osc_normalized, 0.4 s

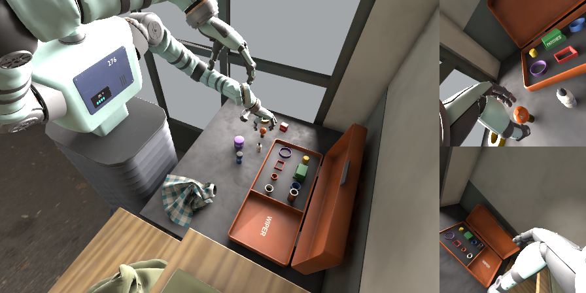R 471 57 1227, 0 0 -100, 100 0 0, 81, tips 13 -10 103, 18 89 104, 3 90 105. L 491 336 796, 0 1 -100, -86 -50 0, 48, tips 12 -9 105, 17 -69 105, 3 -69 105. Base. Camera 677 -357 1527, -32 55 -77, 88 47 -3

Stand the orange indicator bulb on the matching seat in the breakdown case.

[0.000, 0.000, 0.000, 0.000, 0.000, 0.000, -1.00, 0.000, 0.000, 0.000, 0.000, 0.000, 0.000, 0.000, 0.000, 0.000, -0.003, -0.002, -0.065, 0.000, 0.000, 0.000, 0.15, 0.001, -0.032, 0.000, 0.000, 0.037, 0.000, 0.000, 0.037, 0.000, 0.000, 0.000, 0.000]
